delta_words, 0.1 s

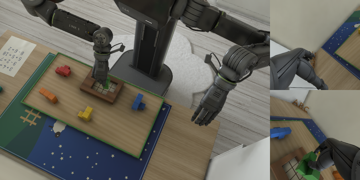R -68 884 472, 1 100 -1, -11 -1 -99, 12, tips 13 22 104, 12 55 105, 5 38 53, -8 35 47, -18 35 43. L 269 695 283, 0 100 0, 53 0 85, 81, tips 13 10 103, 18 -89 104, 3 -90 105, -11 -90 102, -24 -88 86. Base. Camera 1006, 6 90 44, 100 -7 0

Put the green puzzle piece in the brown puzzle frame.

R left 37 down 8 away 30 tipaway 1 cw 15 close 12t501510498i502491498r499501499l500500500 L right 0 tipaway 0 B500500500
